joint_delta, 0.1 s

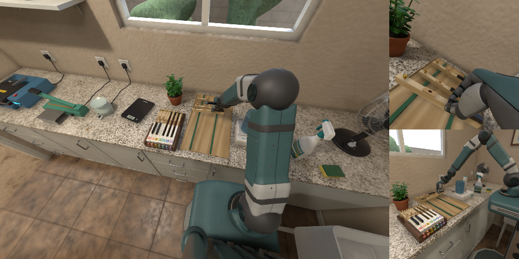R joints -14 34 109 -1 22, 626 171 103, 1 23 -97, 100 -5 0, 0, tips 15 37 124, 16 58 125, 7 44 64. Torso joints 698. Base. Head 10 56. Camera 10 185 757, 55 10 -83, 17 -98 0

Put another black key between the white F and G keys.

R499483534477500501t501511497i502490497m500501499 B500500500
